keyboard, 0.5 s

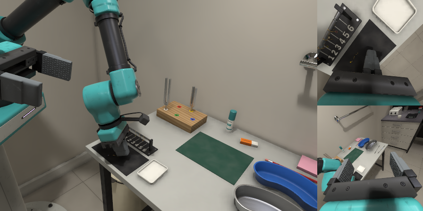R -172 141 332, 97 23 -6, -6 0 -100, 94. L -88 450 520, 31 95 -6, -20 0 -98, 0. Camera 480, 3 47 88, 100 -6 0

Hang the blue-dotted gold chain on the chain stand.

L> d2 f6 j1 z9
